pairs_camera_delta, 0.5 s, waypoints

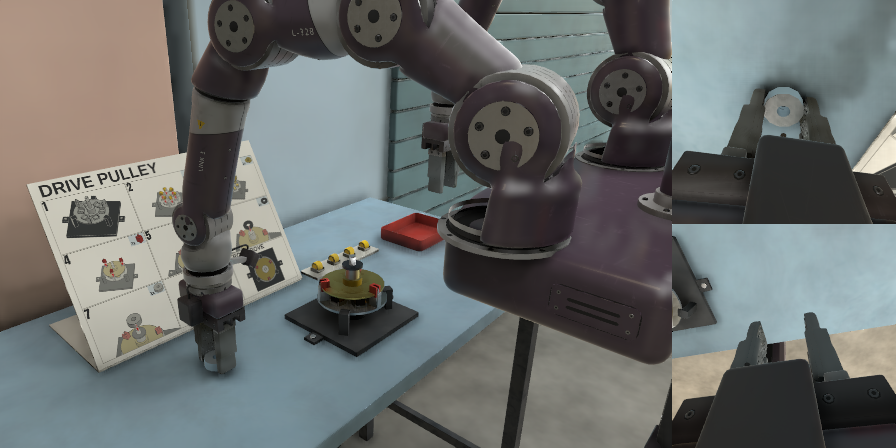R 208 -79 1050, 0 93 37, 68 -27 68, 40. L -181 202 821, 1 93 36, -74 -24 63, 37. Base. Camera 1344, 0 -93 -36

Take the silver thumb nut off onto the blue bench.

R: position x=+0 y=+0 z=+0 | L: position x=+0 y=+1 z=+1 grip=+13 | base forward=+0 left=+0 turn_left=+0.0
